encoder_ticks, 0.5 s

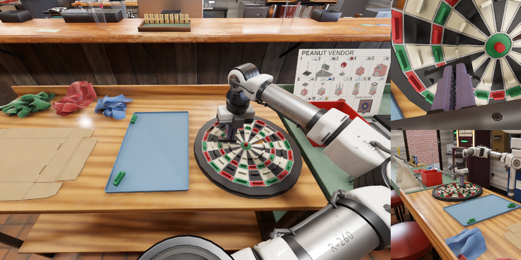R joints 81 100 -82 110 -78 94 31, 656 -198 86, 0 1 -100, -4 -100 -1, 4. Torso joints 590. Base. Camera 251 -12 526, 71 -10 -69, -14 -99 0
2975,3185,1112,3294,1165,3115,2404,4,590,0,0,2048

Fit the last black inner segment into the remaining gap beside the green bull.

3012,3156,1082,3115,1110,3124,2050,0,590,0,0,2048
